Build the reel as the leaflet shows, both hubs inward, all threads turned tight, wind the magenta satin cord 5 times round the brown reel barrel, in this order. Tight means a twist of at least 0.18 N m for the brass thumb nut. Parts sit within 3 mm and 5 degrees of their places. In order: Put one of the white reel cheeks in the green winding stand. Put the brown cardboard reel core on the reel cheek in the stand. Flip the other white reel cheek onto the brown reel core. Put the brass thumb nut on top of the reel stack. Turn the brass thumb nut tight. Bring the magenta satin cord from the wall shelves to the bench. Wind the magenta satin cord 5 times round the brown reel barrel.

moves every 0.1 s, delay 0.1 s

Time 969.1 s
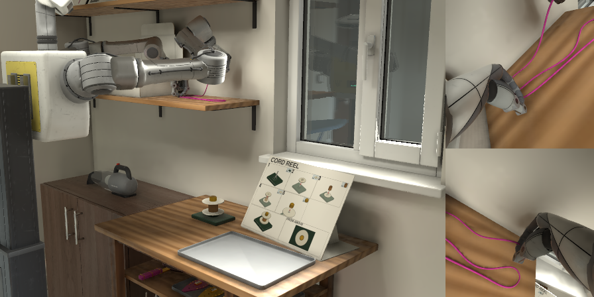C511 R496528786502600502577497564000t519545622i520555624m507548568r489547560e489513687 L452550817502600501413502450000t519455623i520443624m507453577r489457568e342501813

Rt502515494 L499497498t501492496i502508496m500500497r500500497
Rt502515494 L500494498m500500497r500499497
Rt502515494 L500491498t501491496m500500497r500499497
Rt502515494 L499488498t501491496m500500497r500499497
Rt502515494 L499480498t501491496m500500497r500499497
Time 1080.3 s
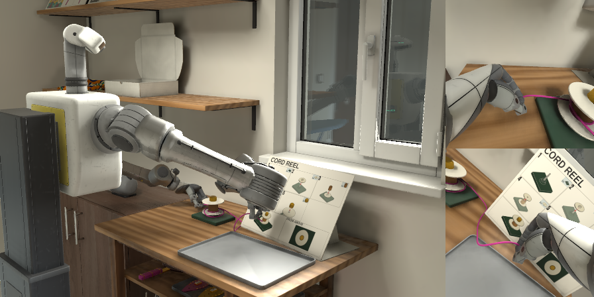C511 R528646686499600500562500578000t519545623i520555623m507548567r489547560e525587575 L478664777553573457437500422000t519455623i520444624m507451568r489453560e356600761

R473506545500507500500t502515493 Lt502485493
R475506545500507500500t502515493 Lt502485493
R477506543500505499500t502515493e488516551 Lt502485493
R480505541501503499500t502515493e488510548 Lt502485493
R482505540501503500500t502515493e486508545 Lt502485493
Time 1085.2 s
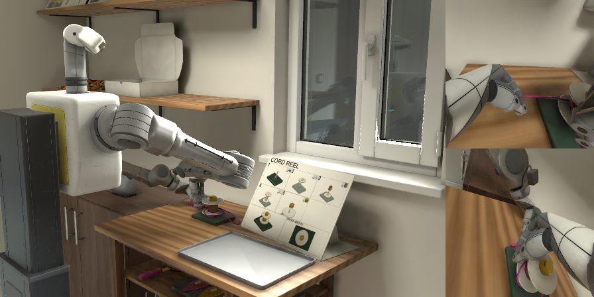C511 R471651747501600501485499599000t519545623i520555623m507548567r489547560e510593640 L478664777553573457437500422000t519455623i520444624m507451568r489453560e355599761

R517498462499504501500t502515493e518499467 Lt502485493
R525497463499505501500t502515493e518496466 Lt502485493
R531497464499506500500t502515493e517495464 Lt502485493
R534496467500509500500t502515494e514496465 Lt502485493
R535496469500512500500t502515494 Lt502485493
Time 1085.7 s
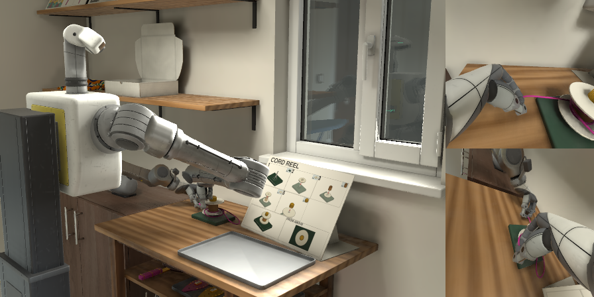C511 R481650727500600500491500600000t519545623i520555623m507548567r489547560e520593620 L478664777553573457437500422000t519455623i520444624m507451568r489453560e355599761

R535496471499515500500t502515493 Lt502485493
R537496473499518500500t502515493 Lt502485493
R537496473499519500500t502515493 Lt502485493
R537496473500519500500t502515493 Lt502485493
R536496471500518500500t502515493 Lt502485493
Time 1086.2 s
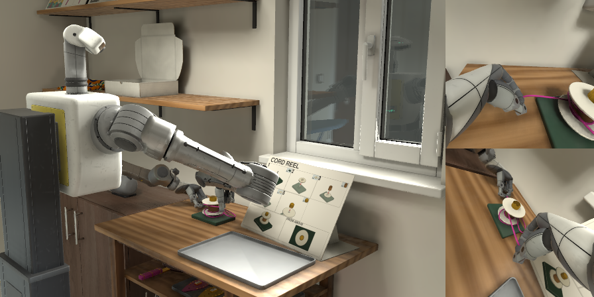C511 R501648712500600500520500598000t519545623i520555623m507548567r489547560e524594602 L478664777553573457437500422000t519455623i520444624m507451568r489453560e355599761

R535496467500517500500t502515493e503495471 Lt502485493
R535496463500515499500t502515493e504490468 Lt502485493
R535495459499513499500t502515493 Lt502485493
R532495457499511500500t502515493 Lt502485493
R530495458500510500500t502515493 Lt502485493
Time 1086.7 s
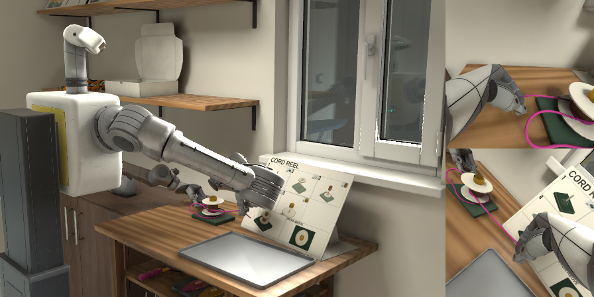C511 R521646694500600500549500587000t519545623i520555623m507548567r489547560e526590584 L478664777553573457437500422000t519455623i520444624m507451568r489453560e355599761

R524497465500509500500t502515493 Lt502485493
R517497474500507500500t502515493 Lt502485493
R509498485t502515493 Lt502485493
R503499494499501499500t502515493 Lt502485493
Rt502515493 Lt502485493
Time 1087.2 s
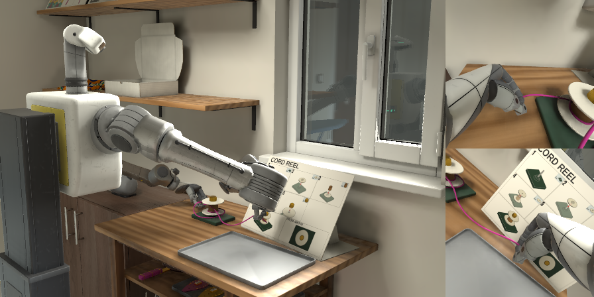C511 R533644678499600501560500580000t519545623i520555623m507548567r489547560e525586568 L478664776553573457437500422000t519455623i520444624m507451568r489453560e355600761

Rt502515493 Lt502485493
Rt502515493 Lt502485493
Rt502515493 Lt502485493
Rt502515493 Lt502485493
R499499501t502515493 Lt502485493
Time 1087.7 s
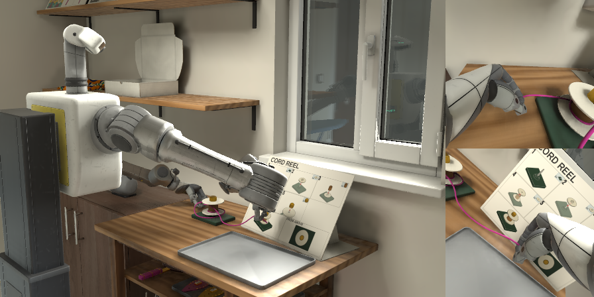C511 R533645678500600500560500580000t519545623i520555623m507548567r489547560e525586568 L478664777553573457437500422000t519455623i520444624m507451568r489453560e355600761

Rt502515493 Lt502485493
Rt502515493 Lt502485493
Rt502515493 Lt502485493
Rt502515493 Lt502485493
R500499497t502515493 Lt502485493
R504499490t502515493 Lt502485493
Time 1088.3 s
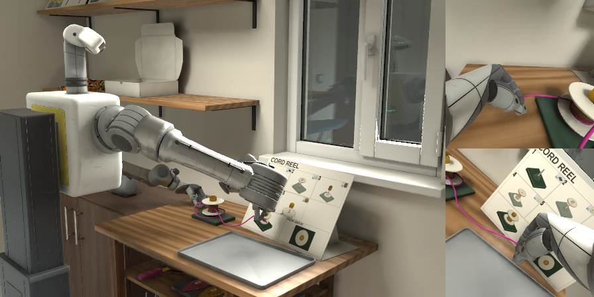C511 R533645678500600500560500580000t519545623i520555623m507548567r489547560e525586568 L478664777553573457437500422000t519455623i520444624m507451568r489453560e355599761

R510498481500501500500t502515493 Lt502485493
R515498473t502515493e498485477 Lt502485493
R519497467501501500500t502515493e497479473 Lt502485493
R521497464500502500500t502515493 Lt502485493
R521497464500502500500t502515493 Lt502485493
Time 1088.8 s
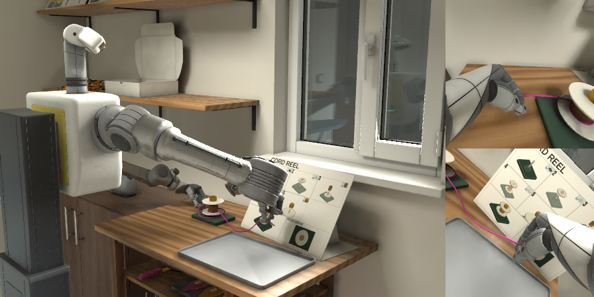C511 R541644665500600500562500579000t519545623i520555623m507548567r489547560e523577555 L478664776553573457437500422000t519455623i520444624m507451568r489453560e356600761

R521498464500502500500t502515493 Lt502485493
R521497463t502515493 Lt502485493
R520497464500501500500t502515493 Lt502485493
R520497464500502500500t502515493 Lt502485493
R520497465t502515493 Lt502485493
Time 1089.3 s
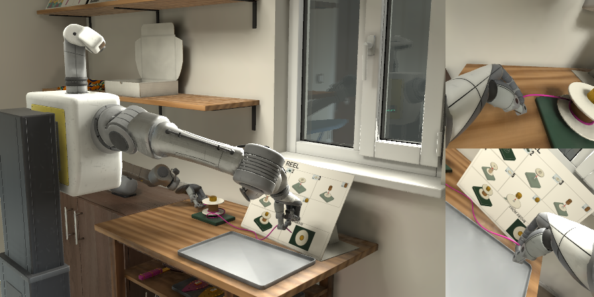C511 R552643648500600500564500577000t519545623i520555623m507548567r489547560e520567544 L478664776553573457437500422000t519455623i520444624m507451568r489453560e356600761

R519497467500502500500t502515493 Lt502485493
R514498474t502515493 Lt502485493
R510498482t502515493 Lt502485493
Rt502515493 Lt502485493
R500499497t502515493 Lt502485493
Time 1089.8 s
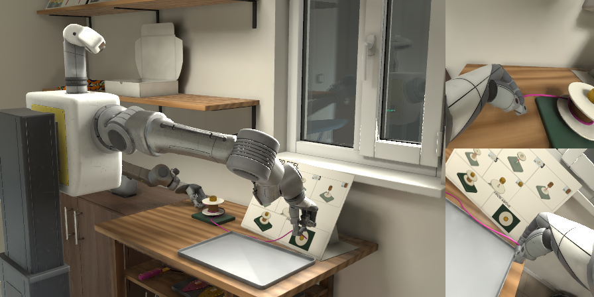C511 R561642632500600500566500575000t519545623i520555623m507548567r489547560e516558536 L478664776553573457437500422000t519455623i520444624m507451568r489453560e356600761

Rt502515493 Lt502485493
Rt502515493 Lt502485493
Rt502515493 Lt502485493
Rt502515493 Lt502485493
R502500495t502515493 Lt502485493
R507501487t502515493 Lt502485493
R511502481t502515493 Lt502485493
